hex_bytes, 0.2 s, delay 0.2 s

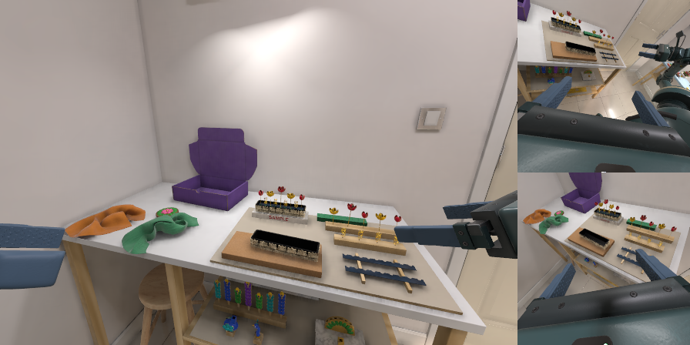R 253 154 269, -33 50 80, 91 -6 41, 110. L -182 111 149, 72 43 55, 68 -27 -68, 110. Base. Head -8 16. Camera 1218, 0 28 96, 100 0 0

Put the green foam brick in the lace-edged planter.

8008008008008008000008008008008008008000008526718E1800800
